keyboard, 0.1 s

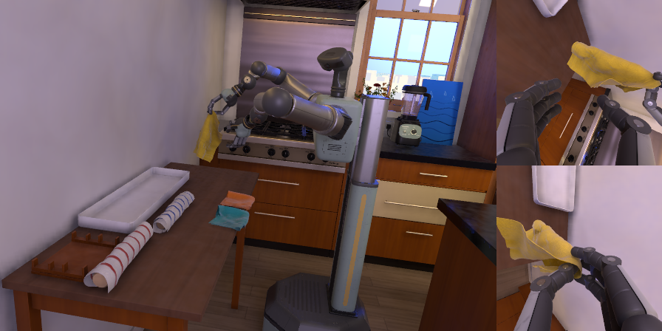R -164 226 1778, -73 68 -5, -67 -74 -6, 0, tips 0 -7 145, 23 -3 144, 0 9 149, -23 -3 144. L -55 327 1660, -50 59 63, -34 -80 49, 56, tips 0 38 145, 23 -36 147, 0 -36 147, -23 -35 146. Base. Camera 545, 2 27 96, 100 -8 0

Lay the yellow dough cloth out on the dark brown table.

L> a1 e2 j3 x14 thumb 0 -3 0 index 0 4 0 middle 0 4 0 ring 0 3 0
